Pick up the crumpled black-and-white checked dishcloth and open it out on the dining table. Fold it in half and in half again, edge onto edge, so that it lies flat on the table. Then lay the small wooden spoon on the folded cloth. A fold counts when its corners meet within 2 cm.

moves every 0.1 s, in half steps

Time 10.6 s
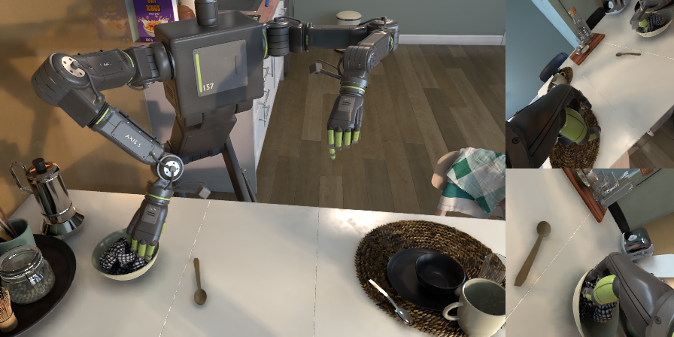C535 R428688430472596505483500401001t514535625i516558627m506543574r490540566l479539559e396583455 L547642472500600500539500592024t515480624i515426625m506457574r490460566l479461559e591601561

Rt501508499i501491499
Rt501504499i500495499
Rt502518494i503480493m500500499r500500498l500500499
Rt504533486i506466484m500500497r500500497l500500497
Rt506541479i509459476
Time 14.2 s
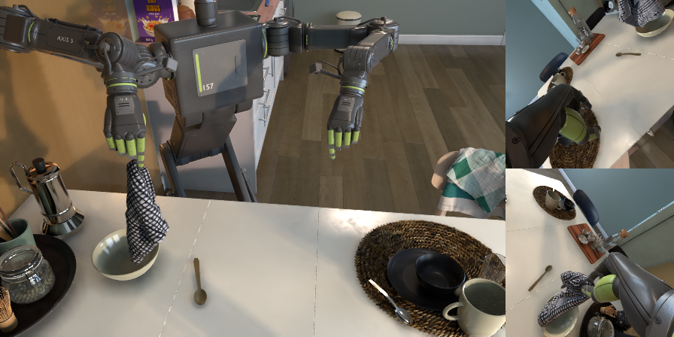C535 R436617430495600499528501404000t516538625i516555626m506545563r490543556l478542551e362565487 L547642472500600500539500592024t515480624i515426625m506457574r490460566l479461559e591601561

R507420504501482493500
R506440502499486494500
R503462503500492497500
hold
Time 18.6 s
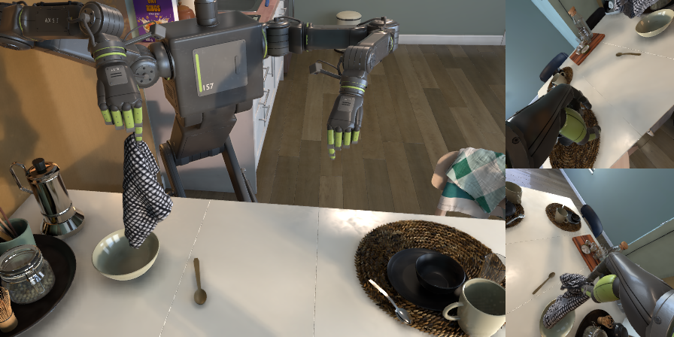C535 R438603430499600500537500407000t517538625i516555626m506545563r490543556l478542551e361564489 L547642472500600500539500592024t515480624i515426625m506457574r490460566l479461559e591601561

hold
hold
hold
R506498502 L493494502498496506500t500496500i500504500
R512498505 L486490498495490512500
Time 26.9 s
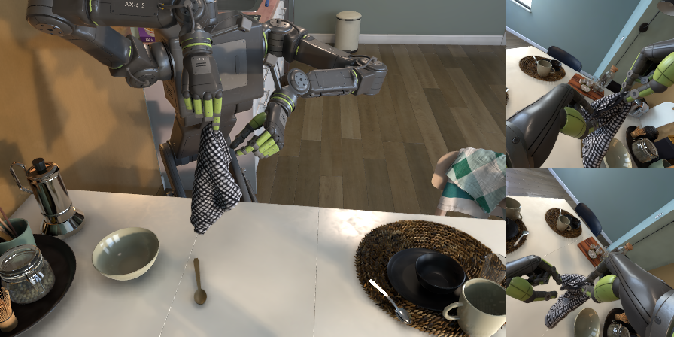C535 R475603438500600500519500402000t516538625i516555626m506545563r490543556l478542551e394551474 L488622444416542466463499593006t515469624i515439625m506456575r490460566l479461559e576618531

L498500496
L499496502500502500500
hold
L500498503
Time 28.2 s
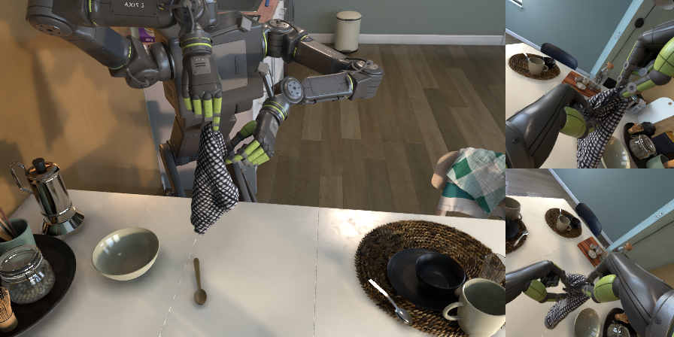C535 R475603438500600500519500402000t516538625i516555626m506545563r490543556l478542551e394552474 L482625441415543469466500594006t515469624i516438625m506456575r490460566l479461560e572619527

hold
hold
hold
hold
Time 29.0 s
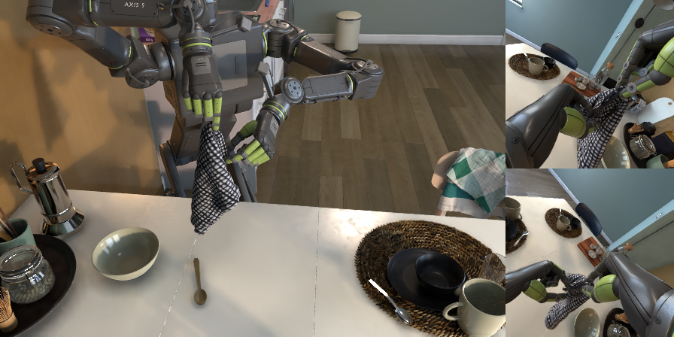C535 R475603438500600500519500402000t516538625i516555626m506545563r490543556l478542551e394552474 L482625441415543469466500594006t515469624i516438625m506456575r490460566l479461560e572619527

hold
hold
hold
hold
hold
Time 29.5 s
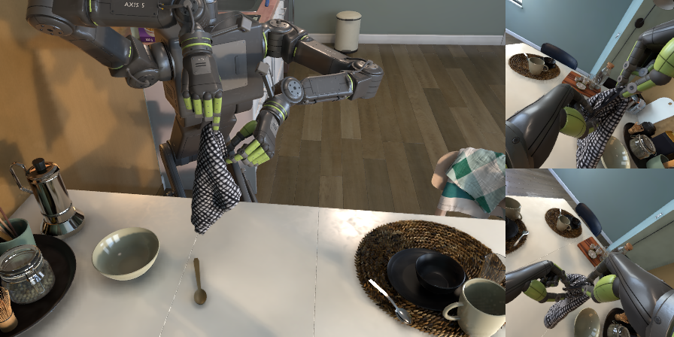C535 R475603438500600500519500402000t516538625i516555626m506545563r490543556l478542551e394552474 L482625441415543469466500594006t515469624i516438625m506456575r490460566l479461560e572619527

hold
hold
Lt500494500i500505500
hold
hold
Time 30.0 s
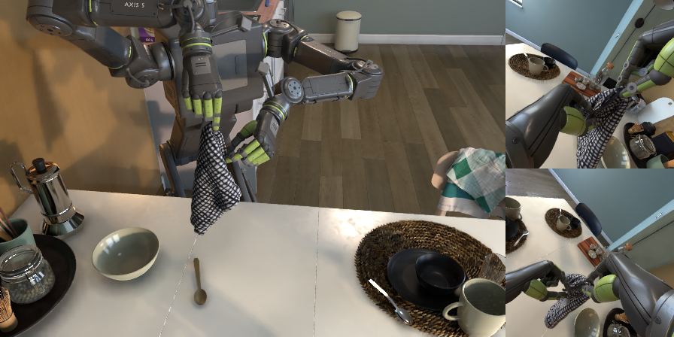C535 R475603438500600500519500402000t516538625i516555626m506545563r490543556l478542551e394552474 L482625441415543469466500594000t515464625i516442626m506456575r490460566l479461560e572619527

Lt500495500i501505500
Lt500495500i501505500
Lt500495500i501505500
Lt500493499i501507499
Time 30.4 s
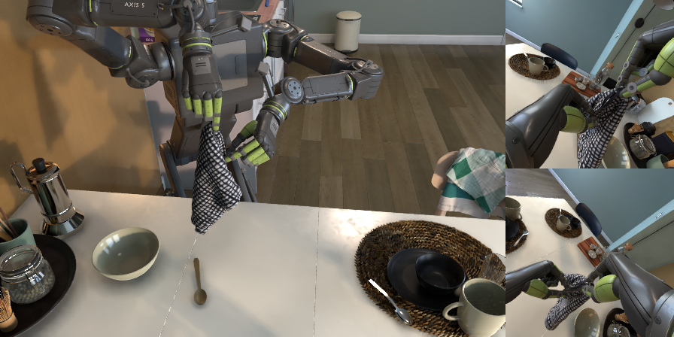C535 R475603438500600500519500402000t516538625i516555626m506545563r490543556l478542551e394552474 L482625441415543469466500594000t515462626i516444627m506456575r490460566l479461560e572619527

Lt500491499i501508498
Lt500492498i500506498m500500499
Lt502478492i503521492m500500497r500500498l500500499
Lt504466483i507535482r500500497l501500497
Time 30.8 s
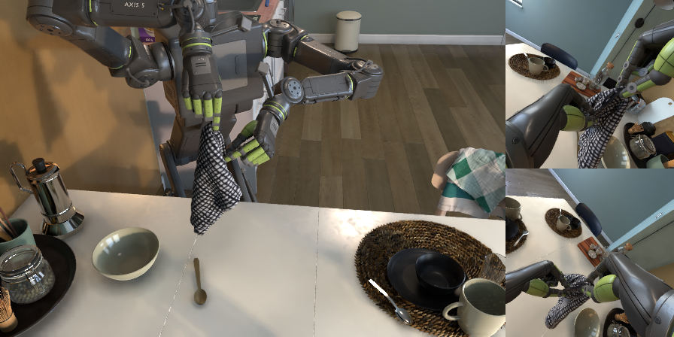C535 R475603438500600500519500402000t516538625i516555626m506545563r490543556l478542551e394552474 L482625441415543469466500594000t516460626i519444627m506456573r490460565l478461559e572619527

Lt505459477i508542475m500500497
Li504541475m500500497r500500497
Lm500500497r500500497l501500498
Lt506461478i508541476m500500497l501500498
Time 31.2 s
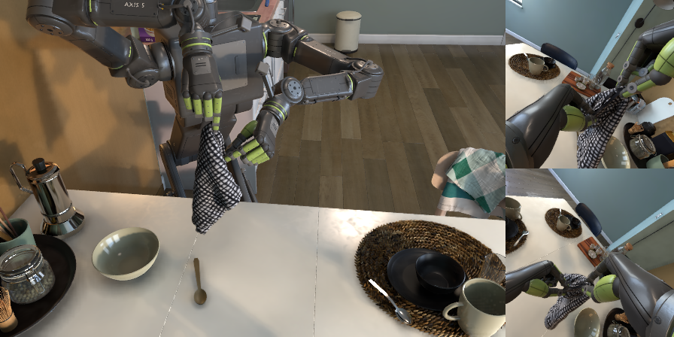C535 R475603438500600500519500402000t516538625i516555626m506545563r490543556l478542551e394552474 L482625441415543469466500594000t514459625i517445627m506456569r490460562l479461556e572619527

Lm500500497r500500497l500500498
Lm500500497r500500497l500500498
Lm500500497l500500498
Lm500500497r500499497l500499498
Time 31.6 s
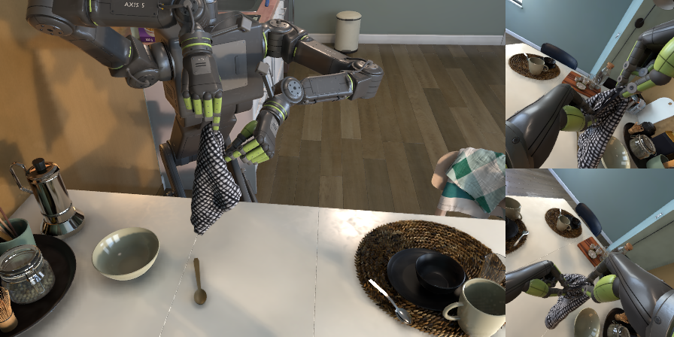C535 R475603438500600500519500402000t516538625i516555626m506545563r490543556l478542551e394552474 L482625441415543469466500594000t514459625i516445627m506456566r490460559l479461553e572619527

Lm500500497l500499498
L509490508500500497500m500499498
L522478518502500491500m500499498r500499499l500499499
L532462524506500484500
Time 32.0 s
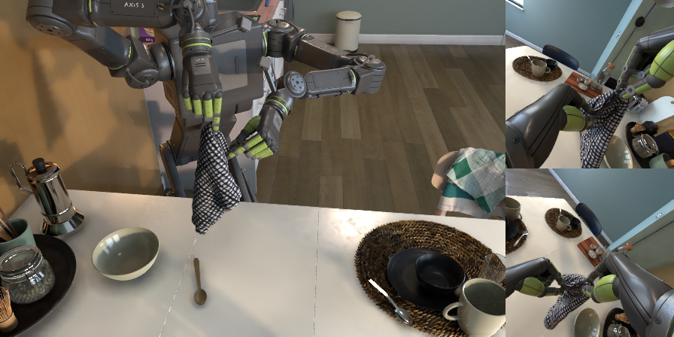C535 R475603438500600500519500402000t516538625i516555626m506545563r490543556l478542551e394552474 L485622443417547469465500594000t514459625i516445627m506455563r490459557l478459552e574616528

L535448527509500476500r499499499l500499499
L533442523512500471500r499499499
L526444519511500468500
L520452514510500472500r500499499
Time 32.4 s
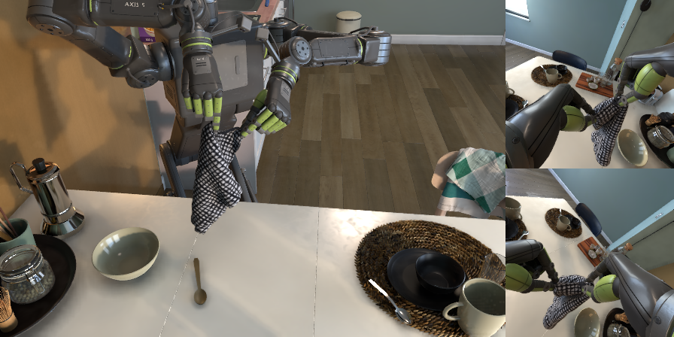C535 R475603439500600500519500402000t516538625i516555626m506545563r490543556l478542551e394552474 L492611448429565474465500594000t514459625i516445627m506455563r490458556l478459551e576598530

L512464510507502480500
L506478508505502488500
Lr500499500
hold
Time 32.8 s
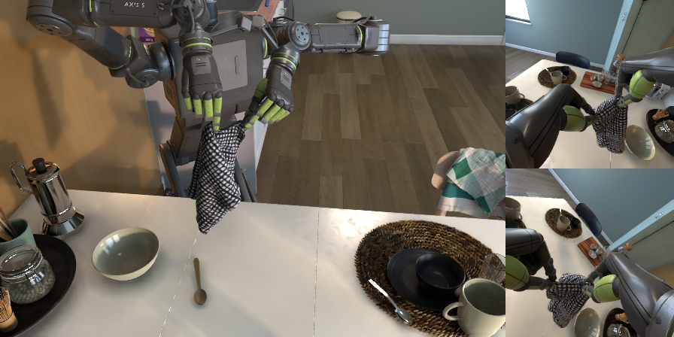C535 R475603439500600500519500402000t516538625i516555626m506545563r490543556l478542551e394552474 L493608449434571476466499594000t514459625i516445627m506455563r490457556l478459551e575591530

hold
hold
hold
hold
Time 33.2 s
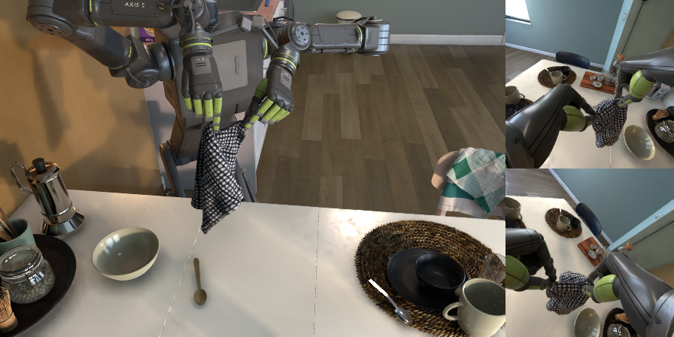C535 R475603439500600500519500402000t516538625i516555626m506545563r490543556l478542551e394552474 L493608449434571476466500594000t514459625i516445627m506455563r490457556l478459551e575591530

hold
hold
hold
hold
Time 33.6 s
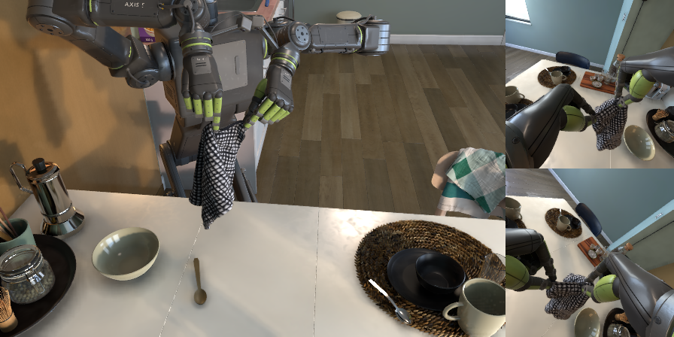C535 R475603439500600500519500402000t516538625i516555626m506545563r490543556l478542551e394552474 L493608449434571476466500594000t514459625i516445627m506455563r490457556l478459551e575591530

hold
hold
hold
hold
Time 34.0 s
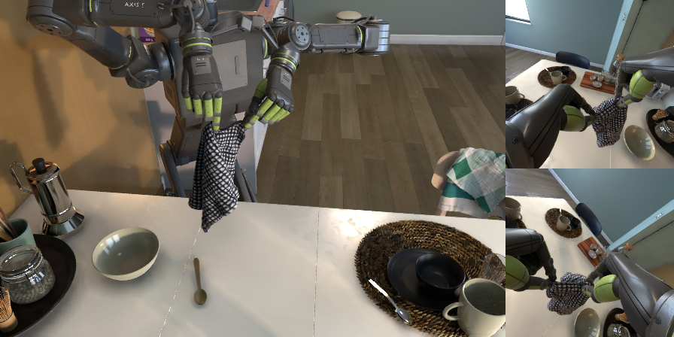C535 R475603439500600500519500402000t516538625i516555626m506545563r490543556l478542551e394552474 L493608449434571476466500594000t514459625i516445627m506455563r490457556l478459551e575591530

hold
hold
hold
hold
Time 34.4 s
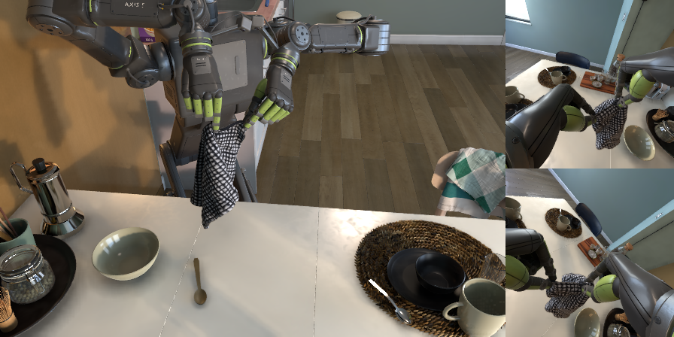C535 R475603439500600500519500402000t516538625i516555626m506545563r490543556l478542551e394552474 L493608449434571476466500594000t514459625i516445627m506455563r490457556l478459551e575591530

hold
hold
hold
hold
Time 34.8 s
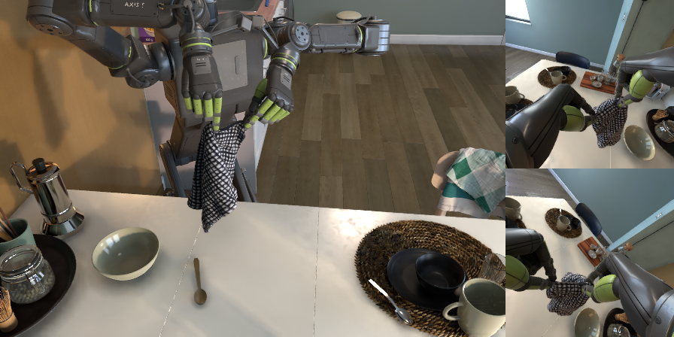C535 R475603439500600500519500402000t516538625i516555626m506545563r490543556l478542551e394552474 L493608449434571476466500594000t514459625i516445627m506455563r490457556l478459551e575591530

hold
hold
hold
hold
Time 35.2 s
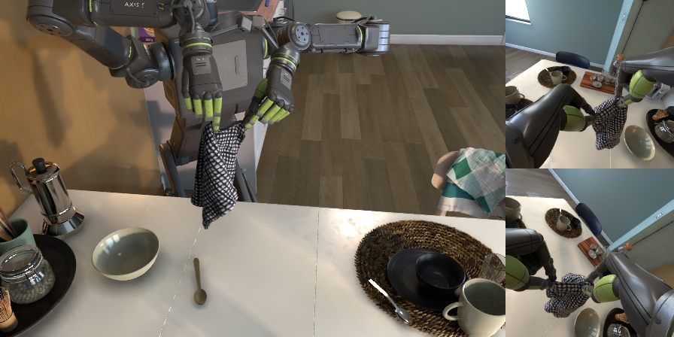C535 R475603439500600500519500402000t516538625i516555626m506545563r490543556l478542551e394552474 L493608449434571476466500594000t514459625i516445627m506455563r490457556l478459551e575591530

hold
hold
hold
hold
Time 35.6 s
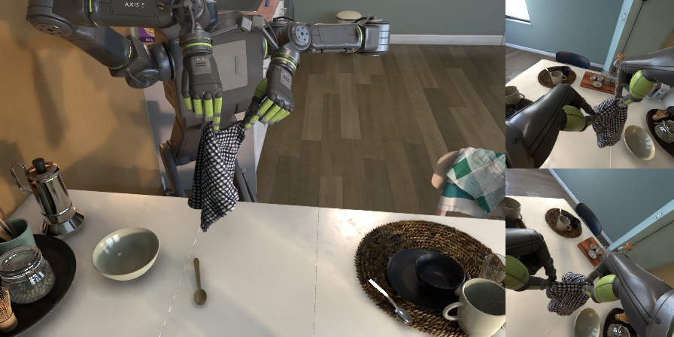C535 R475603439500600500519500402000t516538625i516555626m506545563r490543556l478542551e394552474 L493608449434571476466500594000t514459625i516445627m506455563r490457556l478459551e575591530

hold
hold
hold
hold
